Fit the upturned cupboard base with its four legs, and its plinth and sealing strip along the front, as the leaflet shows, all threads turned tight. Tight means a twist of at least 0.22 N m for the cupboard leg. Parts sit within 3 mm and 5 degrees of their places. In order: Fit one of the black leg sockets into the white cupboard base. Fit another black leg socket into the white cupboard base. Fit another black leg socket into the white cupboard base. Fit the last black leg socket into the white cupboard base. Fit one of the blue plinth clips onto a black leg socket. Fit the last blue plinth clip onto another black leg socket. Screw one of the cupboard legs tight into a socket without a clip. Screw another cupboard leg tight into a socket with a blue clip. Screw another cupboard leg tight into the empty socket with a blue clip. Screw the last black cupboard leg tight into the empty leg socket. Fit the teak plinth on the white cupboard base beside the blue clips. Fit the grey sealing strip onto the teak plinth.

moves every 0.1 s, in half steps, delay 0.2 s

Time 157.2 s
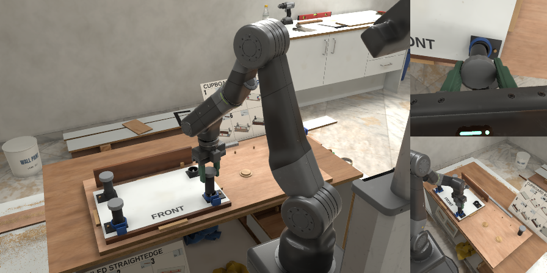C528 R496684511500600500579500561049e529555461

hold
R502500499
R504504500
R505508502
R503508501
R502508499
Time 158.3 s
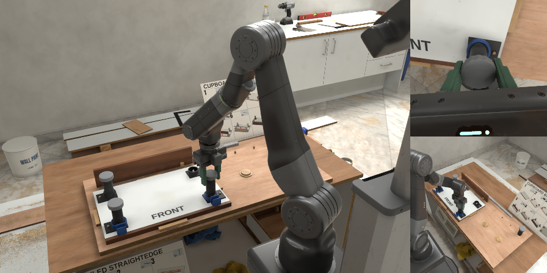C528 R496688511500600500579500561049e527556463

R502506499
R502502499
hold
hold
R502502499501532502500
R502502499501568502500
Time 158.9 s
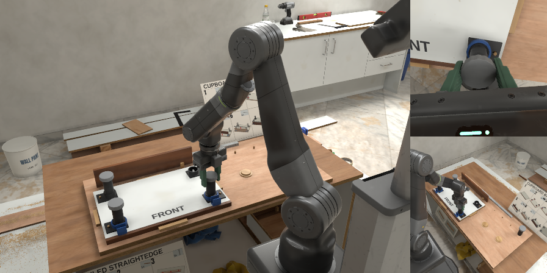C528 R496689511500600500579500561049e526557464

R502502499500596500500
R502502499500612500500
R502502499501618502500
R503502501501618502500
R503502501501620502500
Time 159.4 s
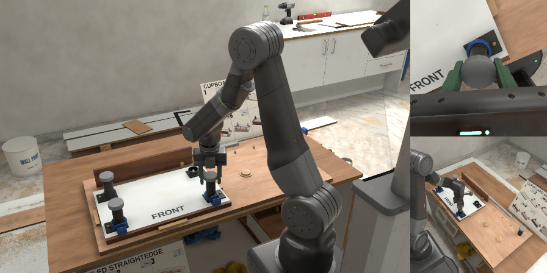C528 R496689511500600500600500490049e526557464

R503502501500620500500
R504502500500620500500
R504502500500620500500
R504502499500620500500
R504502499502620499500
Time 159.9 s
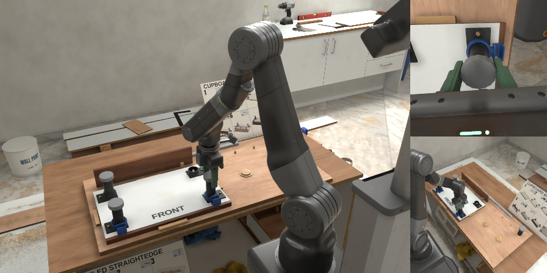C528 R496689512500600500536500407049e526557464

R506502498500620500500
R506502498500620500500
R506502498502620499500
R506502498500620500500
R505502496500620500500
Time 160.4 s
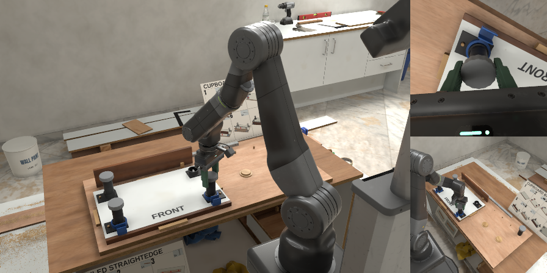C528 R496689512500600500433500426049e526557464

R505502496499620498500
R503502497499620498500
R503502497500620500500
R503502497500620500500
R503502497499620498500
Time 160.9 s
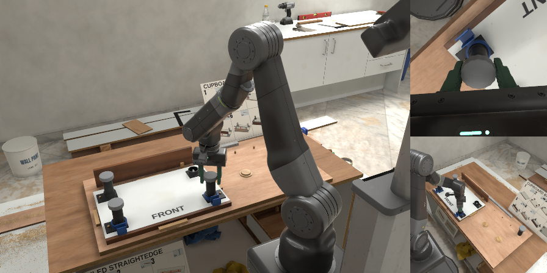C528 R496689512500600500404500526049e526557464

R503502497500620500500
R501502497500622500500
R501502497498622501500
R501502497498616501500
R501502497500602500500
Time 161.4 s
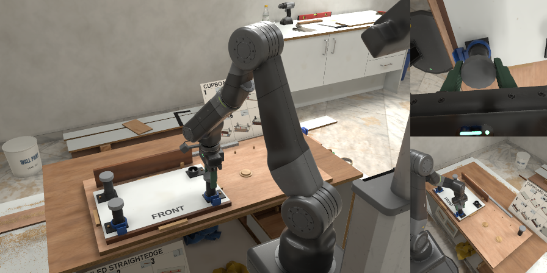C528 R496689512500600500481500598049e526557464

R501502497498584501500
R501502497498550501500
hold
hold
hold
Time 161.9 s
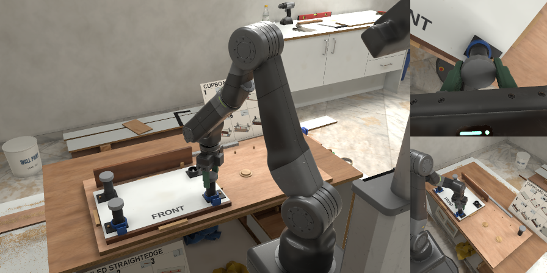C528 R496689512500600500550500587049e526557464

R502498499500500500500
hold
hold
hold
R502500499500500500510
R502500499500500500508
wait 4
R502498499500488500500
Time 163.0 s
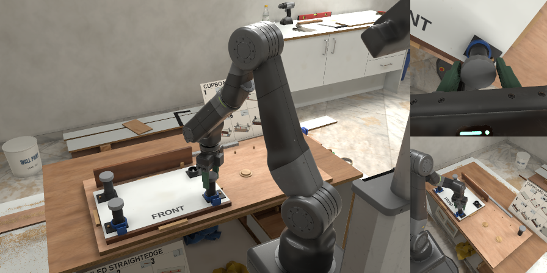C528 R497689512500600500550500587057e526557464

R499500498498460501500
R499500498498428501500
R502500499500402500500
R502498499500388500500
R502498499500382500500
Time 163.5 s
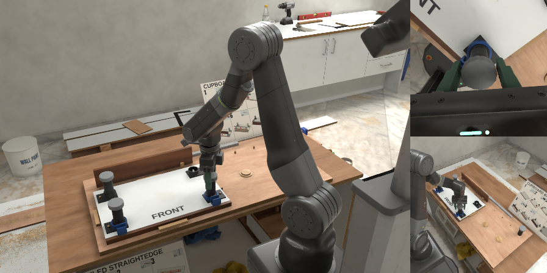C528 R496690511500600499514501599057e526557464

R502500499501382502500
R502500499501382502500
R502498499500382500500
R502498499500382500500
R502500499500382500500
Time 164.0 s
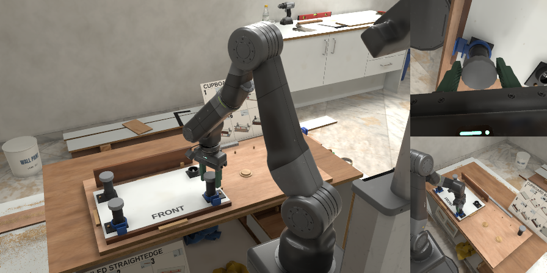C528 R496690512500600500425500566057e526557464

R502500499500382500500
R501500497500382500500
R502498499500382500500
R502498499500380500500
R500498500500382500500
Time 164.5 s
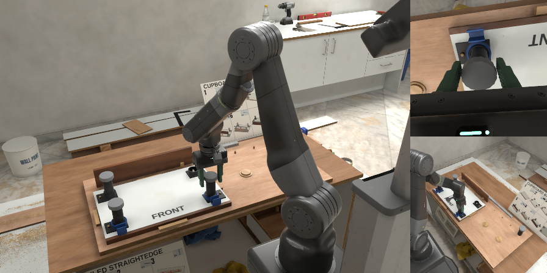C528 R496690511501600500412500453057e526557464

R500500500500382500500
R502500499500382500500
R502498499500382500500
R502498499501382502500
R502500499501382502500
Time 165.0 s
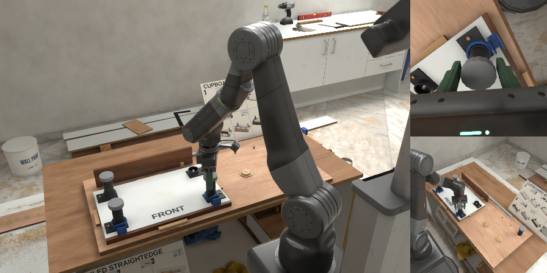C528 R496690512500600500503500400057e526557464

R502500499500382500500
R501498497500382500500
R501498497500382500500
R502498499500380500500
R502500499501380502500
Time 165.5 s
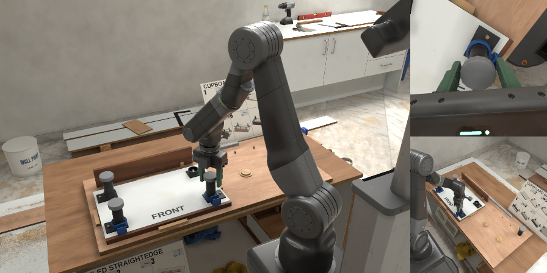C528 R496689512500600500590500457057e526557464

R502500499501388502500
R502498499500404500500
R500498500500428500485
R500500500500462500500
hold
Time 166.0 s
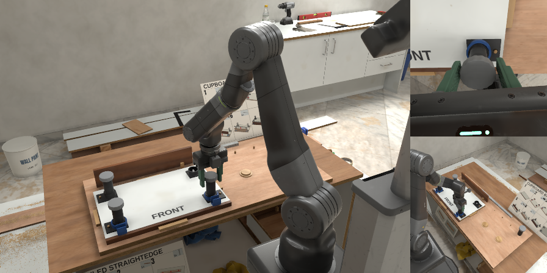C528 R496689512500600499585501552057e526557464

hold
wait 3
R502498499501500502504
hold
hold
hold
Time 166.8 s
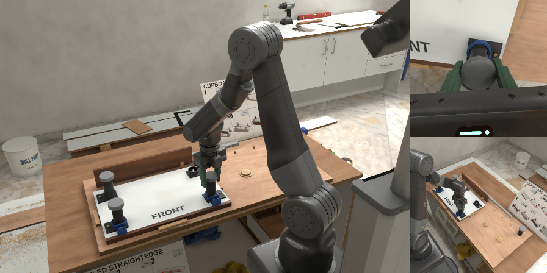C528 R496690512500600500579501561049e526557464

R502498499500500500500
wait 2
R502498499500534500500
R502498499500568500500
R502498499500594500500
R502498499500610500500
R502498499500618500500
R502498499500618500500
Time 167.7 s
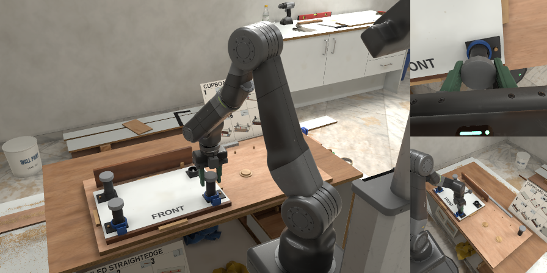C528 R496690512500600500598501522049e526557464

R504498499500618500500
R504498499500618500500
R504498499500618500500
R504498499500620500500
R504498499500620500500
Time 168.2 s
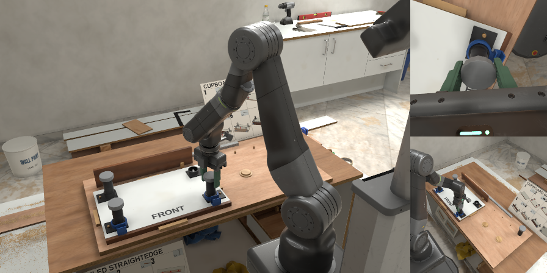C528 R496690512500600500564501423049e526557464

R504498499500618500500
R504498499500618500500
R504498499500618500500
R504498499500618500500
R504498499500620500500
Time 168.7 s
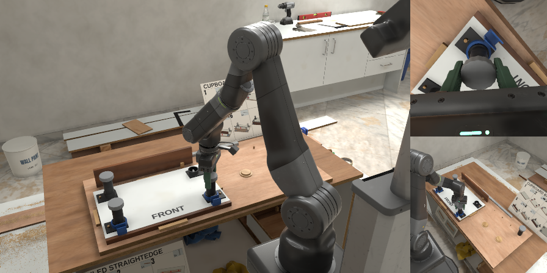C528 R496690512500600501460501409049e526557464

R504498499500620500500
R503498497500618500500
R503498497500618500500
R503498497500618500500
R504498499500620500500
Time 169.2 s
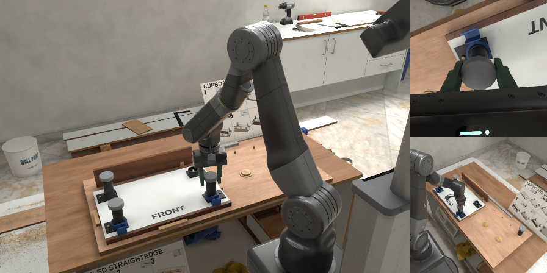C528 R496690512501600500400501495049e526557464

R502498499500620500500
R502498499500618500500
R502498499500618500500
R502498499500620500500
R502498499500616500500
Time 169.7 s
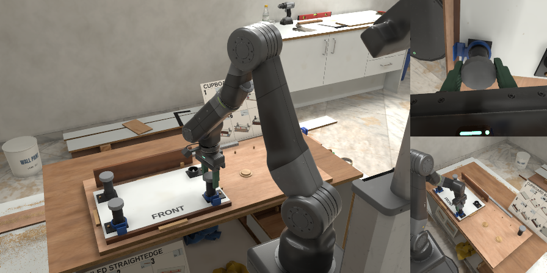C528 R496690512500600500451501587049e526557465

R502498499500602500500
R502498499500582500500
R502498499500548500500
hold
hold
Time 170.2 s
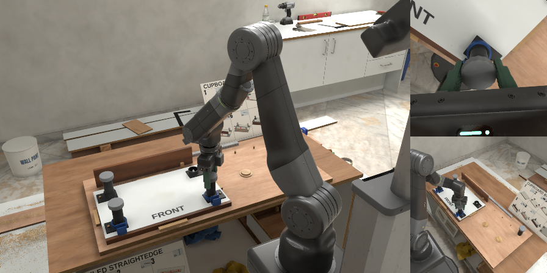C528 R496690512500600499545501589049e526557465

hold
R502498499500500500510
R502498499500500500508
hold
hold
R501500497500482500500
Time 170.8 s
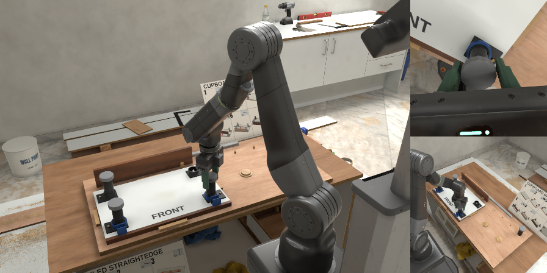C528 R496690512500600499551501586055e526557465

R501500497500452500500
R502498499500420500500
R502498499500398500500
R502498499501386502500
R502500499500382500500
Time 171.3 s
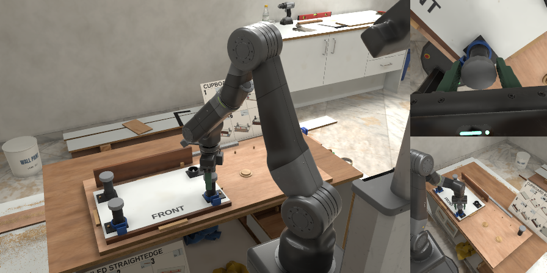C528 R496690512500600499510501599057e526557465

R502500499500382500500
R502500499500382500500
R502498499500382500500
R502498499500382500500
R502498499500380500500
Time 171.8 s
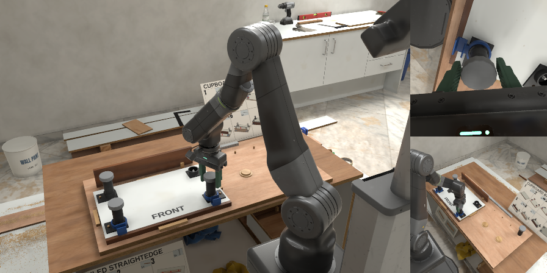C528 R496690512501600500416501555057e526557465

R502498499500380500500
R502500499500382500500
R502500499500382500500
R502500499500382500500
R501498497500382500500
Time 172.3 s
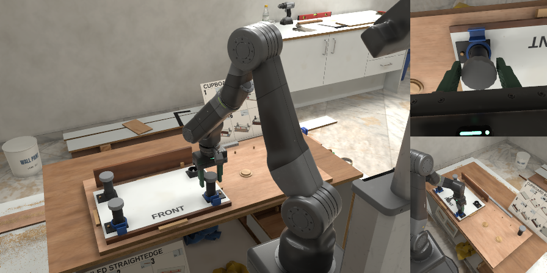C528 R496690512500600500414501449057e526557464

R501498497500382500500
R502498499500382500500
R502500499500382500500
R502500499500382500500
R502498499500380500500
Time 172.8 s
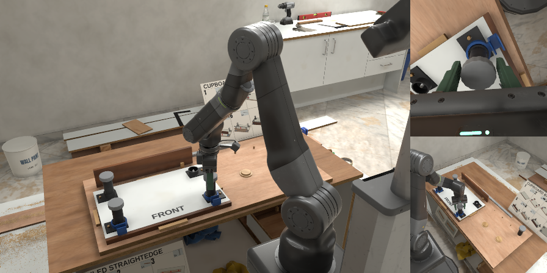C528 R496690512500600500506500400057e526557464

R502498499500380500500
R500498500501382502500
R499500498501382502500
R502500499500382500500
R502498499502382499500
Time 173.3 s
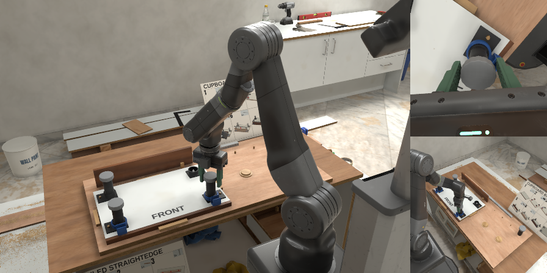C528 R496690512499600500592501461057e526557464

R502498499501390502500
R501498497500406500500
R502500499500434500485
R502500499500470500500
hold
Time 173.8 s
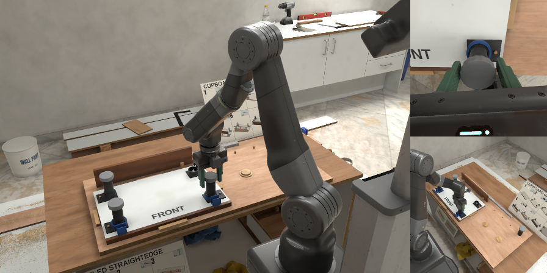C528 R496690511500600500584500555057e526557464

hold
hold
R502498499
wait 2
R502498499500532500500
R502498499500568500500
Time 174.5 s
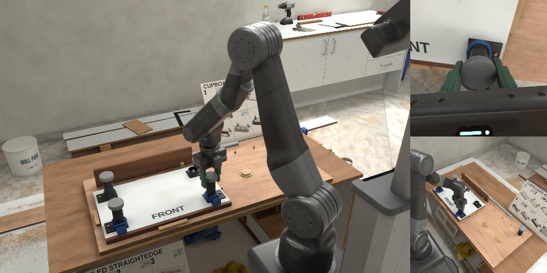C528 R496690511500600500580500560049e526557464

R502498499500594500500
R502498499500610500500
R502498499500616500500
R502498499500618500500
R502498499500618500500
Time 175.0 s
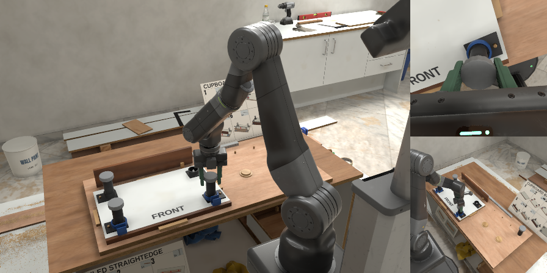C528 R496690511500600500600500500049e526557464

R502498499500618500500
R504498499500618500500
R504498499500620500500
R504498499500620500500
R504498499500618500500
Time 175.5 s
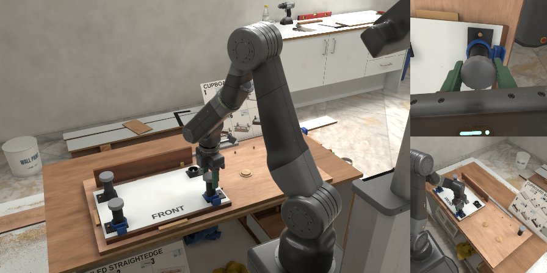C528 R496690512500600500546501411049e526557464

R504498499500618500500
R504498499500618500500
R504498499500618500500
R504498499500620500500
R503498497500620500500
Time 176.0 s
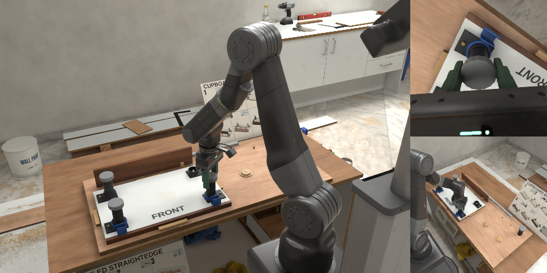C528 R496690512500600501441501419049e526557464

R503498497500618500500
R503498497500618500500
R503498497500618500500
R503498497500618500500
R501498497500618500500
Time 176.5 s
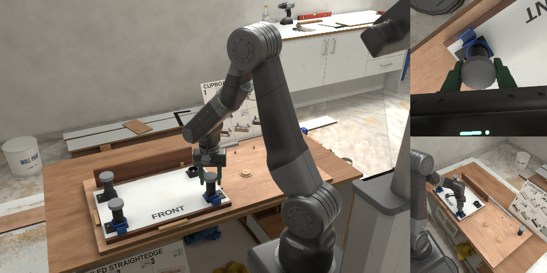C528 R496690512501600500401501517049e525557465

R501498497500620500500
R501498497500620500500
R501498497500618500500
R501498497500616500500
R502498499500602500500
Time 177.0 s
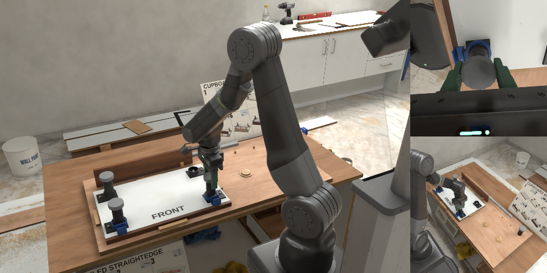C528 R496690512500600500471501596049e525557465

R502498499500582500500
R502498499500548500500
hold
hold
hold
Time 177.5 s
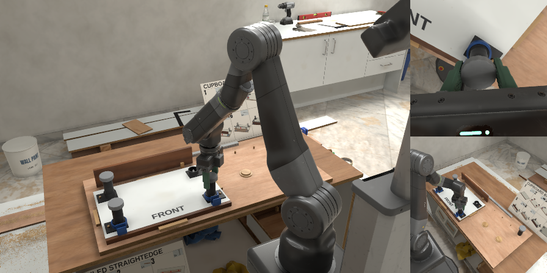C528 R496690511500600499550500587049e526557465

R502498499501500502510
R502498499501500502508
R502498499500500500500
hold
hold
hold
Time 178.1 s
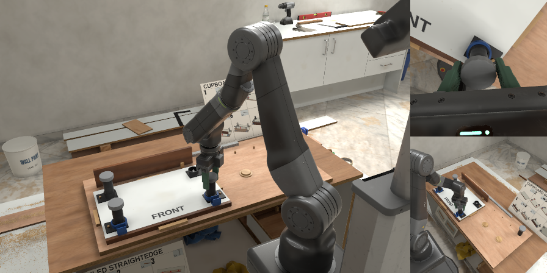C528 R496690512500600500551500586059e526557465

R502500499500482500500
R502500499500450500500
R502498499500420500500
R501498497500398500500
R499498498500386500500
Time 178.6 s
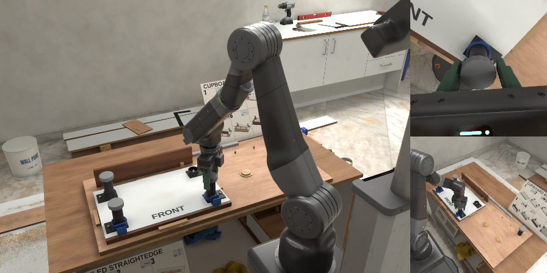C528 R497690512500600500542500591057e526557465

R500500500500382500500
R502500499500382500500
R502498499500382500500
R502498499500382500500
R502498499498382501500
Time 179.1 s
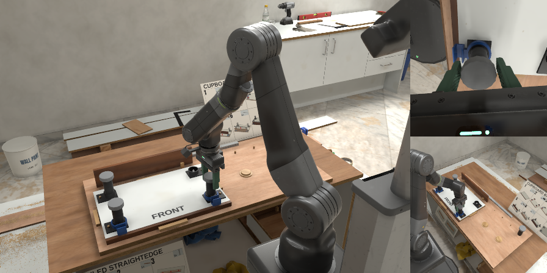C528 R496690512501600500438501578057e525557465

R502500499498382501500
R502500499500382500500
R502500499500382500500
R502498499500382500500
R502498499500382500500
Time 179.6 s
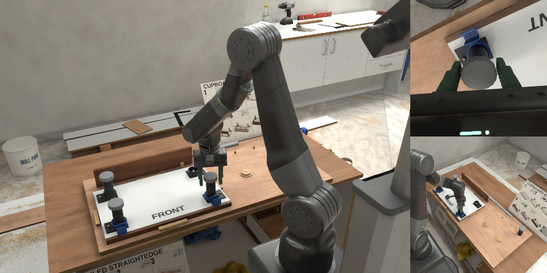C528 R496690512501600500400501491057e525557465

R502498499501380502500
R502498499501380502500
R502498499500382500500
R501500497500382500500
R501500497500382500500
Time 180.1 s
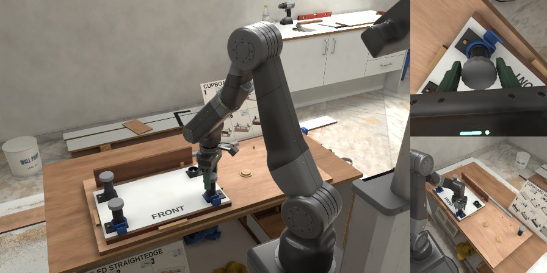C528 R496690512500600500475500403057e526557464

R502500499502382499500
R502498499502382499500
R502498499500382500500
R502498499500382500500
R502500499500382500500
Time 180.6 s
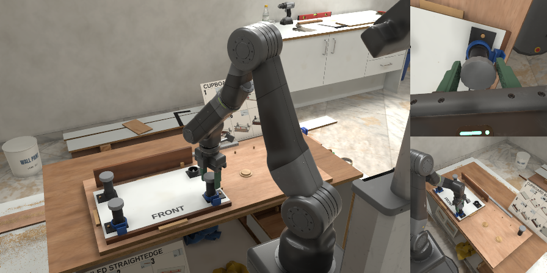C528 R496690512500600501575500434057e526557464

R501500497500380500500
R499498498500390500500
R500498500500406500500
R502498499500434500485
R502500499500470500500
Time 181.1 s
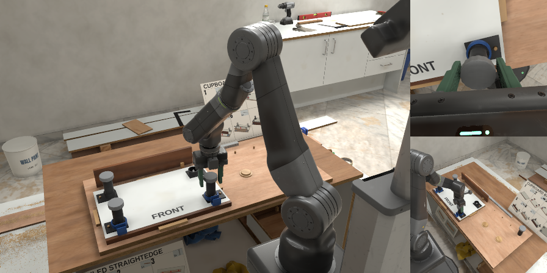C528 R496690511500600500594500535057e526557464

hold
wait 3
R502500499501500502504
hold
hold
hold
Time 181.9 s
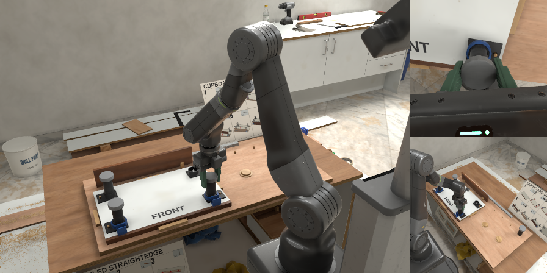C528 R496690511500600500579500561048e526557464

R502500499498500501500
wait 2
R502500499501532502500
R502500499501568502500
R502500499498596501500
R502500499498610501500
R502500499501616502500
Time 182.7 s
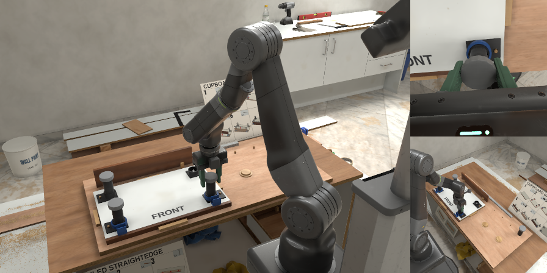C528 R496690511500600500595500532049e526557464

R502500499501618502500
R502500499500618500500
R502500499500618500500
R502500499500618500500
R504500499500620500500
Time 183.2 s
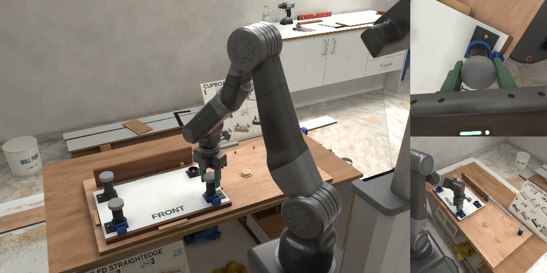C528 R496690511500600500572500431049e526557464

R504500499500620500500
R504500499500618500500
R504500499500618500500
R504500499500618500500
R504500499500618500500
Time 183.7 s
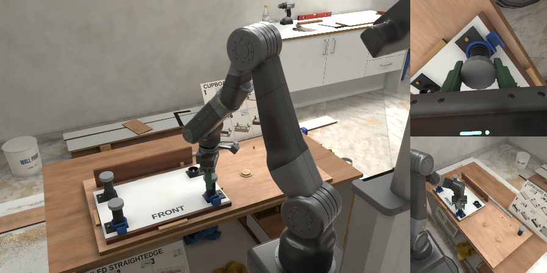C528 R496690512500600500471500404049e525557465

R504500499500620500500
R504500499500620500500
R504500499500618500500
R503500497500618500500
R503500497500618500500
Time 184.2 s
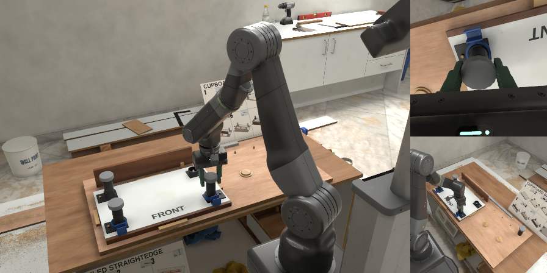C528 R496690512500600500401500484049e525557465

R503500497500618500500
R501500497500614500500
R501500497500586500500
R501500497500556500500
R501500497500542500500
